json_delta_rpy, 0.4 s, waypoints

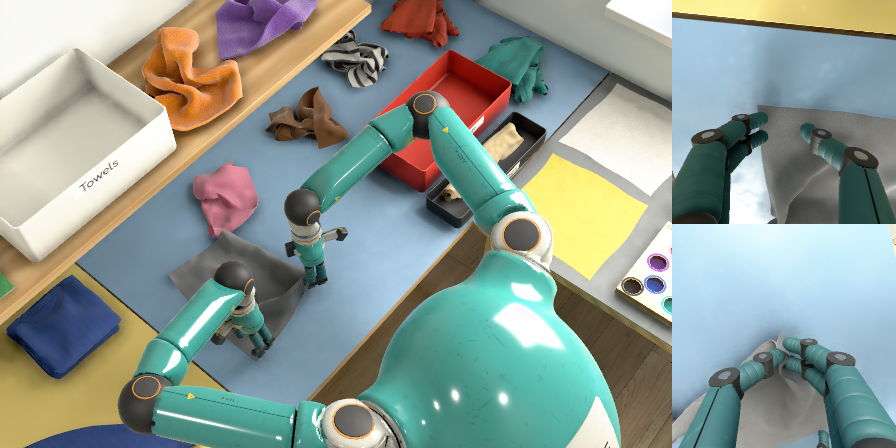R 461 -64 43, -4 2 -100, -88 47 4, 0, tips 0 -7 144, 12 7 146, -12 7 145. L 465 126 29, 0 0 -100, 100 4 0, 35, tips 0 26 146, 12 -25 147, -12 -25 147. Base. Camera -251 590 1614, 40 -41 -82, -75 -65 -4

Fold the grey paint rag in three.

{"right": {"position": {"x": -0.1, "y": 0.2, "z": -0.1}, "grip": 0.01, "thumb": {"thumb_x": 0.0, "thumb_y": 6.9, "thumb_z": -3.1}, "index": {"index_x": 0.0, "index_y": -5.2, "index_z": -2.3}, "middle": {"middle_x": 0.0, "middle_y": -5.2, "middle_z": -2.2}}, "left": {"position": {"x": -0.3, "y": -0.2, "z": -6.0}, "rotation": {"roll": 0.0, "pitch": -0.1, "yaw": -0.2}, "grip": 0.27, "thumb": {"thumb_x": 0.0, "thumb_y": -0.3, "thumb_z": 0.0}, "index": {"index_x": 0.0, "index_y": 0.3, "index_z": -0.1}, "middle": {"middle_x": 0.0, "middle_y": -0.1, "middle_z": 0.0}}, "base": {"forward": -0.1, "left": 0.1, "turn_left": 0.0}}
